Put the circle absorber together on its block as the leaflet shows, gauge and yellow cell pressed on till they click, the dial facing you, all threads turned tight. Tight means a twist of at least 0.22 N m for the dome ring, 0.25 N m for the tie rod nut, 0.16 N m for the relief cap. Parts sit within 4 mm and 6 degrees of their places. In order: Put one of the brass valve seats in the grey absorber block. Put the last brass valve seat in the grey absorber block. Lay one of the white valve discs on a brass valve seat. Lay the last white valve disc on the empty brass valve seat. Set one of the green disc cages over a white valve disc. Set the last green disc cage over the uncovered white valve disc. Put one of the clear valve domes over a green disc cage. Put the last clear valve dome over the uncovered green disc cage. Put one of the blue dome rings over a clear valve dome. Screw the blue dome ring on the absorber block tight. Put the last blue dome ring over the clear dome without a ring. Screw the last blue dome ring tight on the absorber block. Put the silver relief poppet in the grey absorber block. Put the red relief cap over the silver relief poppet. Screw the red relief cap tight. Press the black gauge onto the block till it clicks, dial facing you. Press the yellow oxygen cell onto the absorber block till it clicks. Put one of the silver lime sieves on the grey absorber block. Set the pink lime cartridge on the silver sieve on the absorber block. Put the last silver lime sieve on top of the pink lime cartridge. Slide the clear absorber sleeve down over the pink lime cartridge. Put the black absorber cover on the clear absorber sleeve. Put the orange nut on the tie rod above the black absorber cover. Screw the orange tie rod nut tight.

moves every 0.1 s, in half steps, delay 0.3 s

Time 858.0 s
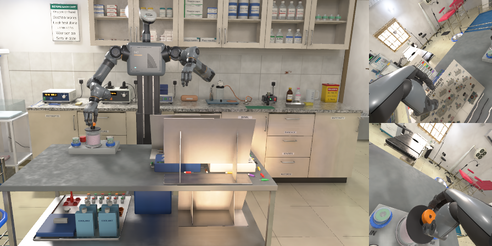C514 R355620716500600500455500411030t516524623i526570624m506569624r487541557e335575824 L502558733501600499526500597012t517473623i525434625m506456575r487460567e543551829

R500500500501598501500
R500500497503596500500
R500500497503594500500
R500500500504568501500
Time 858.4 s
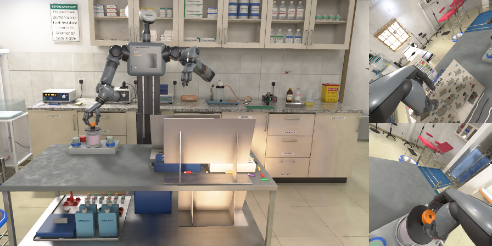C514 R355620716500600499407500464030t516523623i526570624m506569624r487542557e354578812 L503558733501600499526500597012t517473623i525434625m506456575r487460567e543551829

R501500501504528501500t504513497m500497499r500501500
hold
hold
R500498500500498500500t503511498i500496499
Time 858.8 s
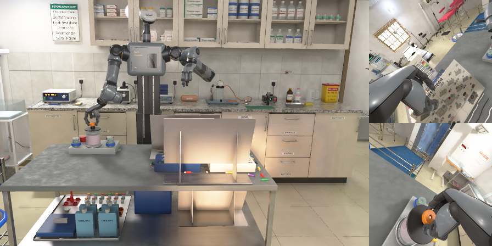C514 R355620716500600500401500512030t516524623i526570624m506569624r487542557e365575802 L503558732501600499526500597012t517473623i525434625m506456575r487460567e543551829

R500500500500496500500t501505499i500498499m500499499
R499500499500494500500t499500500i500499500m500501500
R499500499501492499500t499499500i500501500m500501500
R500500500503492500500t500498500i500502500m500502500
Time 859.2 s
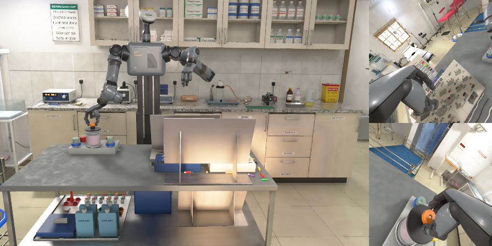C514 R355620716500600499401500511030t517524623i526571624m506569624r486543557e365575802 L502558733501600499526500597012t517473623i525434625m506456575r487460567e543551829

R500500500501488501500t500498500i500502500m500502500
R499500501500456500500t500496500i500504500m500504500e460512533
R500500503500420500500t500495500i500504500m500505500r500498504
R500500506500404500500r500499505
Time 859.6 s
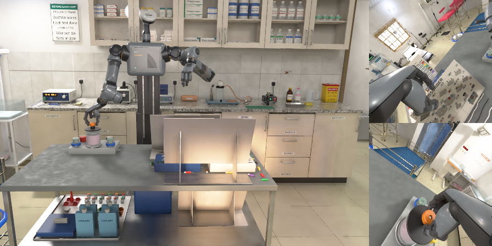C514 R355620716499600500400499504035t516521623i526572624m506571624r486543557e364576803 L502558733501600499526500597012t517473623i525434625m506456575r487460567e543551829

R499500504499402499500i500502500r500499505
R500500503500402497500r500499505e412488558
R501502501500402500500r500499505
R500502500500402500500
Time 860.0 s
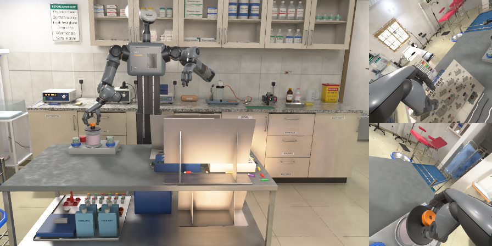C514 R355620716499600500419499441043t516517623i526576624m506576624r487541561e348578817 L502558733501600499526500597012t517473623i525434625m506456575r487460567e543551829

R500500500500402497500t501500500
R499498501500404497500r500500501e415438507
R499498501499402499500
R497498500499404499500
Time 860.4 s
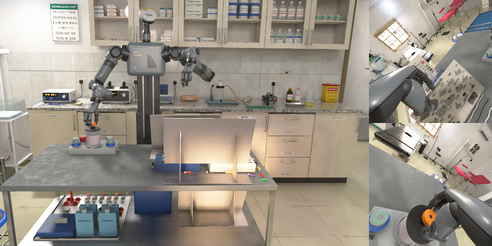C514 R355620716499600501481500402044t516516623i526577624m506576624r487540566e330571825 L502558733501600499526500597012t517473623i525434625m506456575r487460567e543551829

R496500499500408497500t500502500i500498500m500499500
R497498497501410499500t500505500i500496500m500496500e475438446
R497496497501412499500i500496500
R500498497501408499500t500505500i500496500m500496500
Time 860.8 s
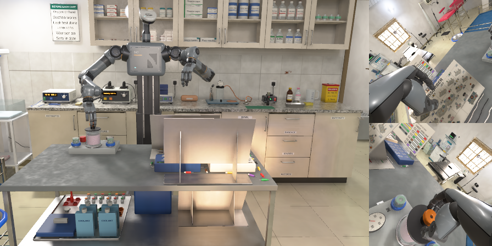C514 R355621716499600500552501414044t517516624i526576624m506576624r487540567e315554819 L502558733501600499526500597012t517473623i525434625m506456575r487460567e543551829

R500496497500404497500t500504500i500501500m500499500
R503496500500434497500t500504500m500501500
Rt500504500
R501498501501500499500t500502499i500498500m500499500
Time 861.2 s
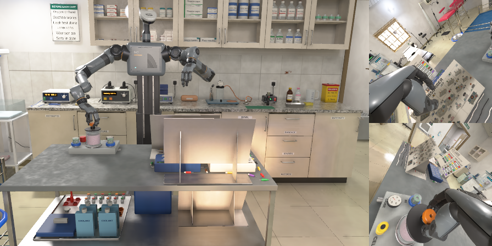C514 R354620716499600499594501467034t517522624i526573625m506572624r487540567e318549805 L502558733501600499526500597012t517473623i525434625m506456575r487460567e543551829

R501498501501508499500t500506499i500496500m500496500r500500498
R503498500500534500500t501510498i499494499m500494499r500500497
R500500500501570501500t501512497i500494499
R501500501500588500500t501513497i500494499m500494498r500500497e472514566
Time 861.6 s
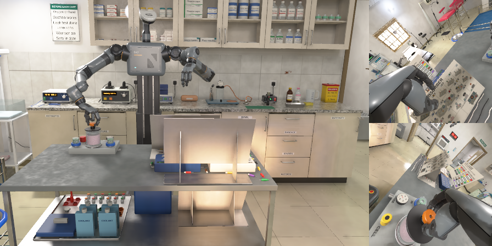C514 R354620716500600500597500475033t517523623i526573624m506572624r487540566e319549803 L502558733501600499526500597012t517473623i525434625m506456575r487460567e543551829

R501500501499590499500r500500497e491536568
R500498500499590499500
R501498499500590500500r500500497e529560553
R503500497499592501500
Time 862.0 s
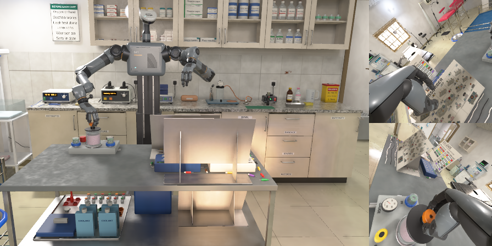C514 R355620716499600500572501431030t517525623i526571624m506571624r487540563e315550813 L502558733501600499526500597012t517473623i525434625m506456575r487460567e543551829

R501498499499596501500
R501498499499596501500r500501498
R500500497500598500500
R500498497501598501500
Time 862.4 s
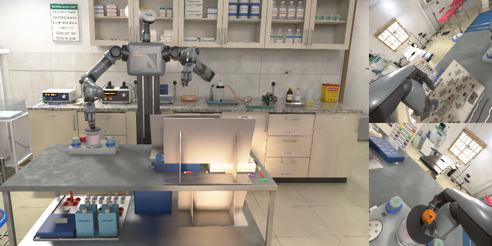C514 R355620716500600500502500400030t516525623i526571624m506571624r487540559e324567825 L502558733501600499526500597012t517473623i525434625m506456575r487460567e543551829

R499498499501598501500t502512497r500501498e584532457
R499500499501598501500
R499498499501598501500
R499498499503596503500
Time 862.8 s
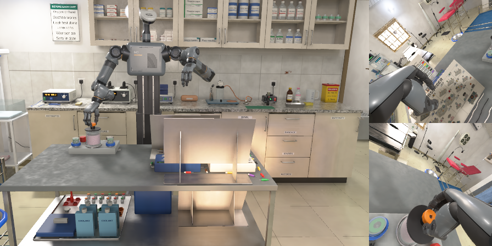C514 R355620716501600500434500425030t516524623i526571624m506571624r487542558e343578821 L503558733501600499526500597012t517473623i525434625m506456575r487460567e543551829

R499500499504598501500e569480422
R500498500503578500500
R500498500501540501500
hold
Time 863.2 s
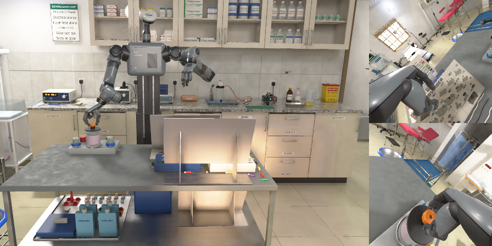C514 R355620716500600499401500489030t516524623i526570624m506570624r486542556e360577807 L503558733501600499526500597012t517473623i525434625m506456575r487460567e543551829

R500498503503502500500t504513497i500496499m500495499r500501500
hold
hold
R499498501500496500500t501507499i500498500m500497499
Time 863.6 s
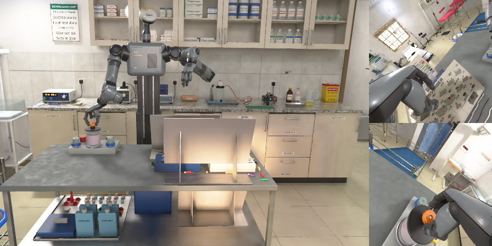C514 R355620716500600499400500507030t517524623i526570624m506570624r486542556e364576803 L502558733501600499526500597012t517473623i525434625m506456575r487460567e543551829

R499498501500494500500t499501500i500499500m500500499r500499500
R499498501500494500500t499499500i500501500m500501500
R499500501500494500500t499499500i500501500m500502500
R499500501500494500500t499498500i500502500m500503500
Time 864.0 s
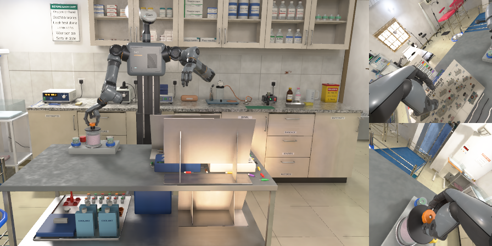C514 R355620716500600500400500505031t518523623i526571624m506570624r486543556e363576803 L503558732501600499526500597012t517473623i525434625m506456575r487460567e543551829

R500500500501488501500t500498500i500503500m500503500
R499500501500454500500t500495500i500504500m500504500r500499503
R500500503500420500500t500495500i500504500r500498506e430512557
R499500504500406500500t500497500m500503500r500499508
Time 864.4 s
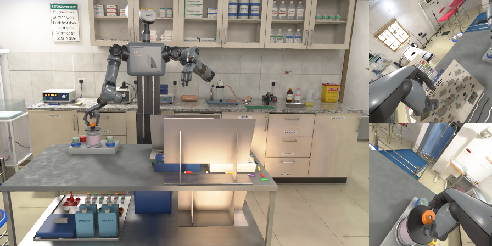C514 R355620716499600500400499498036t517521624i526573624m506573624r486542556e362576804 L502558732501600499526500597012t517473623i525434625m506456575r487460567e543551829

R499500504501402499500
R500500503499402499500r500500504
R503500500499402499500e412472547
R501500499500402500500r500500502
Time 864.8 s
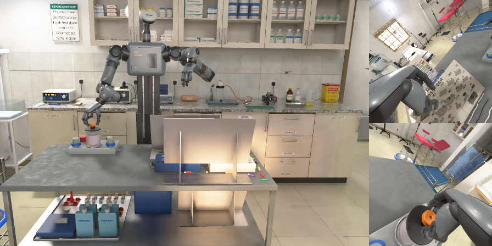C514 R355620716499600501422500437044t517517624i526577624m506577624r487541564e346578817 L502558733501600499526500597012t517473623i525434625m506456575r487460567e543551829

R500500500499402499500r500500501
R499500501500402497500
R499498501500404497500
R499496499500404497500
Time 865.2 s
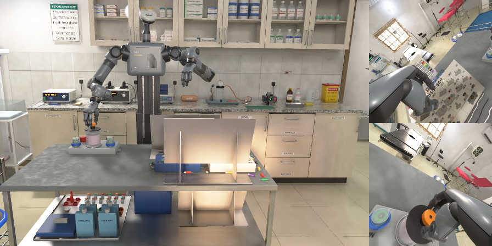C514 R355620716498600500486500401044t517517623i526577624m506577624r487541566e327570825 L502558733501600499526500597012t517473623i525434625m506456575r487460567e543551829

R497498497500410497500t500502500i500499500m500499500
R496498499499414499500t500505500i500495500m500496500
R499498499499416499500
R500496497501412499500t500504500i500496500m500496500
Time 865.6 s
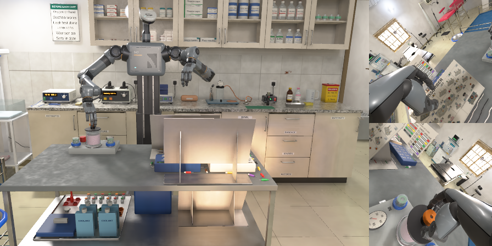C514 R355621716499600500555501416044t517517623i526577624m506577624r487541566e314553818 L502558733501600499526500597012t517473623i525434625m506456575r487460567e543551829

R500496497501406499500t500504500i500501500m500496500
R501496499500426497500i500501500m500496501
Rt500504500m500501500
R501498501501496499500t499500500m500501500
